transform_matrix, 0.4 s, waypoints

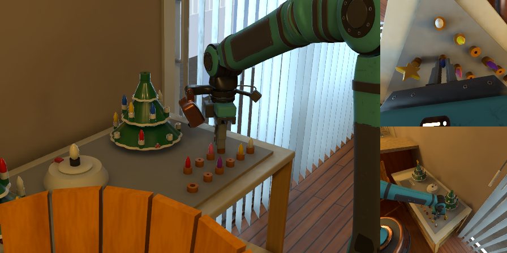R 664 -138 39, 0 0 -100, -90 44 0, 12. Camera -260 655 613, 73 -55 -40, -59 -80 2
matrix: -0.441 -0.897 0.002 0.664 -0.897 0.441 0.002 -0.138 -0.003 -0.001 -1.000 0.039; gripper: 0.012

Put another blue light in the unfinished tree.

matrix: -0.437 -0.900 0.000 0.671 -0.900 0.437 0.004 -0.121 -0.003 0.001 -1.000 0.072; gripper: 0.009
